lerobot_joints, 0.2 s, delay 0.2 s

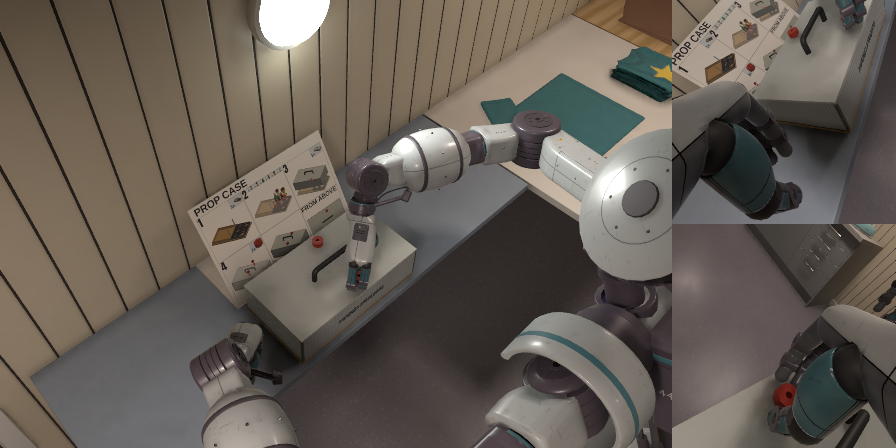R joints 105 22 -83 94 110 -71 -59, 618 132 932, 0 2 -100, -56 83 2, 30, tips 21 33 153, 30 83 154, 6 84 154. L joints 86 92 -65 110 109 -51 -35, 591 492 969, 1 0 -100, -71 70 0, 34, tips 21 -31 154, 30 -85 155, 6 -86 155. Torso joints 435. Base. Camera -3 802 2230, 46 -44 -77, -68 -73 0
{"right_j1.pos": 104.6, "right_j2.pos": 22.2, "right_j3.pos": -83.0, "right_j4.pos": 93.5, "right_j5.pos": 109.7, "right_j6.pos": -70.7, "right_j7.pos": -58.9, "right_grip.pos": 26, "right_thumb_x.pos": 21.2, "right_thumb_y.pos": 32.6, "right_thumb_z.pos": 152.7, "right_index_x.pos": 30.3, "right_index_y.pos": 83.3, "right_index_z.pos": 154.0, "right_middle_x.pos": 6.1, "right_middle_y.pos": 83.6, "right_middle_z.pos": 154.3, "left_j1.pos": 85.9, "left_j2.pos": 92.1, "left_j3.pos": -64.9, "left_j4.pos": 109.9, "left_j5.pos": 109.0, "left_j6.pos": -50.9, "left_j7.pos": -34.9, "left_grip.pos": 29, "left_thumb_x.pos": 21.3, "left_thumb_y.pos": -31.1, "left_thumb_z.pos": 153.7, "left_index_x.pos": 29.8, "left_index_y.pos": -85.3, "left_index_z.pos": 154.6, "left_middle_x.pos": 6.0, "left_middle_y.pos": -85.7, "left_middle_z.pos": 154.6, "t1.pos": 434.7, "forward.pos": 0.0, "left.pos": 0.0, "turn_left.pos": 0.0}

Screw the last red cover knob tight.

{"right_j1.pos": 104.4, "right_j2.pos": 20.4, "right_j3.pos": -82.4, "right_j4.pos": 90.8, "right_j5.pos": 111.6, "right_j6.pos": -75.0, "right_j7.pos": -65.3, "right_grip.pos": 25, "right_thumb_x.pos": 21.0, "right_thumb_y.pos": 32.5, "right_thumb_z.pos": 152.8, "right_index_x.pos": 30.3, "right_index_y.pos": 83.3, "right_index_z.pos": 154.0, "right_middle_x.pos": 6.1, "right_middle_y.pos": 83.6, "right_middle_z.pos": 154.3, "left_j1.pos": 85.8, "left_j2.pos": 92.1, "left_j3.pos": -65.0, "left_j4.pos": 109.7, "left_j5.pos": 109.2, "left_j6.pos": -50.9, "left_j7.pos": -35.1, "left_grip.pos": 28, "left_thumb_x.pos": 21.4, "left_thumb_y.pos": -31.1, "left_thumb_z.pos": 153.7, "left_index_x.pos": 29.8, "left_index_y.pos": -85.3, "left_index_z.pos": 154.5, "left_middle_x.pos": 6.0, "left_middle_y.pos": -85.1, "left_middle_z.pos": 154.6, "t1.pos": 435.1, "forward.pos": 0.0, "left.pos": 0.0, "turn_left.pos": 0.0}
